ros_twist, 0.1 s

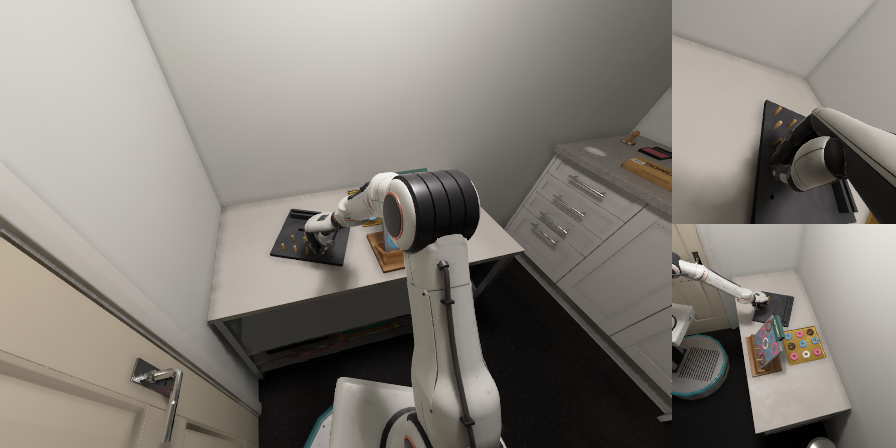R 623 312 56, 3 -1 -100, 42 91 0, 0, tips 22 56 177, 34 75 179, 9 76 178, -14 57 88, -30 57 79. Base. Head 8 45. Camera 23 169 799, 71 9 -70, 13 -99 0

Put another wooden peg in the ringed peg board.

twist: {linear: {x: 0.000, y: 0.000, z: 0.000}, angular: {x: 0.00, y: 0.00, z: 0.00}}
gripper: {position: 0.000}
thumb: {thumb_x: 0.000, thumb_y: 0.000, thumb_z: 0.000}
index: {index_x: 0.000, index_y: 0.000, index_z: 0.000}
middle: {middle_x: 0.000, middle_y: 0.000, middle_z: 0.000}
ring: {ring_x: 0.001, ring_y: 0.006, ring_z: -0.015}
little: {little_x: -0.006, little_y: 0.004, little_z: -0.013}
cmd_vel: {linear: {x: 0.000, y: 0.000}, angular: {z: 0.00}}
head: {pan: 0.00, tilt: 0.00}
